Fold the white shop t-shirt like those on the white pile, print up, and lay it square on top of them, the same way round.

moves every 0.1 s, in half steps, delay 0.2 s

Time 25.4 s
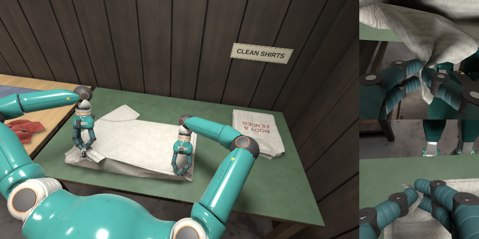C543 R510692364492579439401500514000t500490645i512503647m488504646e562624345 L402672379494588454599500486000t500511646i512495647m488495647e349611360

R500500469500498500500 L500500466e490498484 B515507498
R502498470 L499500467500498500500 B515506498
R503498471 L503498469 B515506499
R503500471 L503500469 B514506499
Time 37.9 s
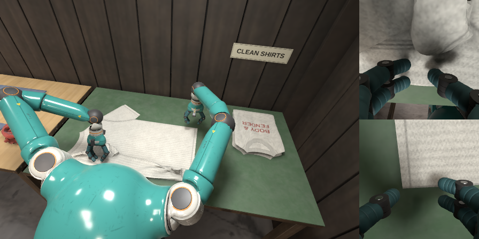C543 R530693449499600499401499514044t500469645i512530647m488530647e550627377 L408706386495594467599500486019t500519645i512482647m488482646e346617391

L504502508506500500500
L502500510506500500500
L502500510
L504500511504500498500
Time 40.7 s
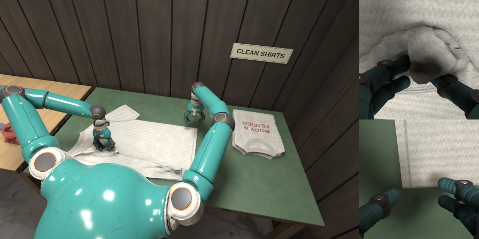C543 R530693449499600499401499514044t500469645i512530647m488530647e550627377 L411707402498599487599500486019t500519645i512482647m488482646e348617393

L501500511e507494501
L501500511503500500500
L502500513
L502500510503500500500
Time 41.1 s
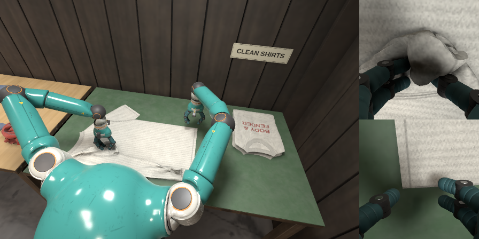C543 R530693449499600499401499514044t500469645i512530647m488530647e550627377 L412707405499599489599500486019t500519645i512482647m488482646e348616393

L502500510503500500500
L501500511503500500500
L501500511503500500500
L502500510503500500500
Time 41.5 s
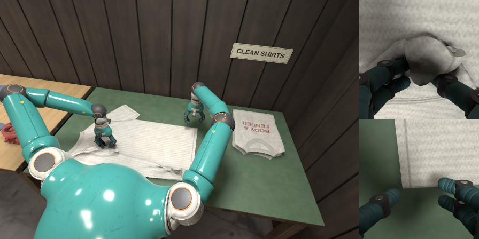C543 R530693449499600499401499514044t500469645i512530647m488530647e550627377 L412708408499600492599500486019t500519645i512482647m488482646e349616393

L500500506
hold
hold
hold
L499500507497500500500
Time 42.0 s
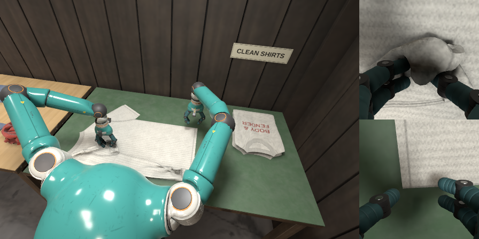C543 R530693449499600499401499514044t500469645i512530647m488530647e550627377 L412707409499600493599500486019t500519645i512482647m488482646e349616393

L501498514492500501500
L502498520489500501500
L502498520487500502500
L502498520487500502500
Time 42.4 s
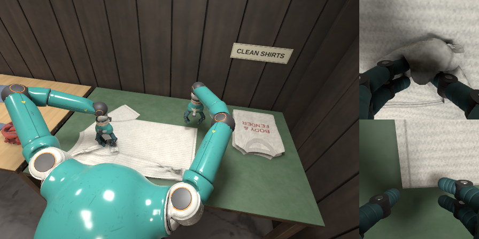C543 R530693449499600499401499514044t500469645i512530647m488530647e550627377 L412707411499599489599500486019t500519645i512482647m488482646e350616394

L500498521487500500500
L499498523486500501500
L499496523487500502500
L500496521487500502500
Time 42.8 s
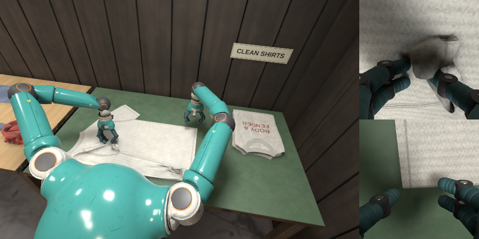C543 R530693449499600499401499514044t500469645i512530647m488530647e550627377 L412707415497598479599500486019t500519645i512482647m488482646e353616397

L499496520489500501500
L500498518489500501500
L500498516489500501500
L499498510
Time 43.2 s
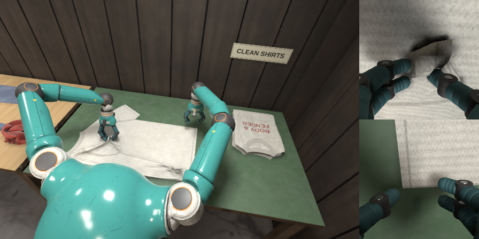C543 R530693449499600499401499514044t500469645i512530647m488530647e550627377 L412706420496595470599500486019t500519645i512482647m488482646e357617401

hold
hold
hold
hold
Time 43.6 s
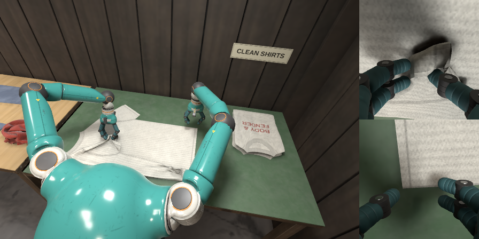C543 R530693449499600499401499514044t500469645i512530647m488530647e550627377 L412706422496594466599500486019t500519645i512482647m488482646e360618402

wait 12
L500500503499500502500t500502500i500498500m500498500
L500500506497500500500t500510500i500490500m500490500
L501500508497500500500t500512500i500488500m500488500
L498500512496500502500e513496506
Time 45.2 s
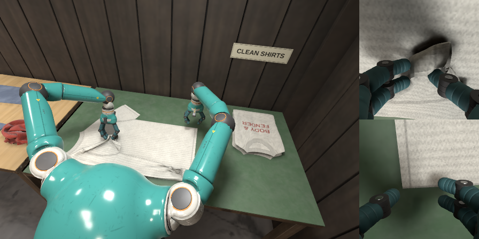C543 R530693449499600499401499514044t500469645i512530647m488530647e550627377 L412706422495594466599500486024t500521645i512480647m488480646e360618403

L498500514
L500500518497500500500m500498500
L500500521
L499500526
